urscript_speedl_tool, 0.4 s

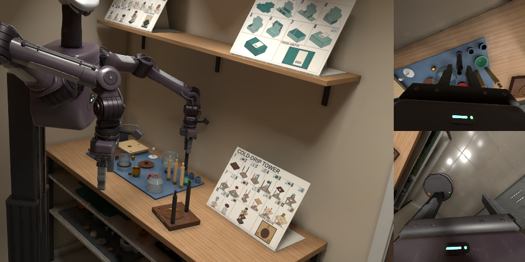R -205 581 1184, 0 100 0, -2 0 -100, 110. L 36 842 2105, 0 100 0, 30 0 -95, 34. Base. Camera 997, 3 33 94, 100 -10 0

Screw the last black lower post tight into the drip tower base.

speedl(in_tool([0.000, 0.000, 0.000, 0.00, 0.00, 0.00]), a=5) # right
rq_move(0) # right
speedl(in_tool([-0.001, 0.001, 0.091, 0.00, 0.00, 0.00]), a=5) # left
rq_move(175) # left
set_base([0.000, 0.000, 0.000])
